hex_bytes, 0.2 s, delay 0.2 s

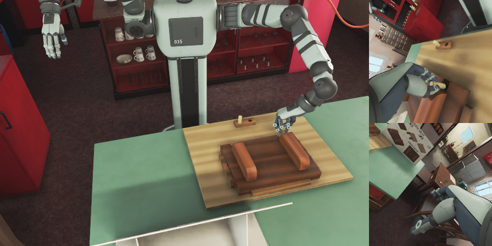R -454 441 930, 0 100 0, 2 0 -100, 81, tips 13 -10 103, 18 89 104, 3 90 105, -11 90 102. L 320 711 765, -2 99 -12, 98 0 -19, 6, tips 13 -30 105, 20 -48 105, 5 -49 105, -8 -36 47. Base. Camera 798, -3 65 76, 100 5 0

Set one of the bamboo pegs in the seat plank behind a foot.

800800800800800800000800800800800800800800800800800800800801800808800800800FFF800800800800800800800800800800800800800800800
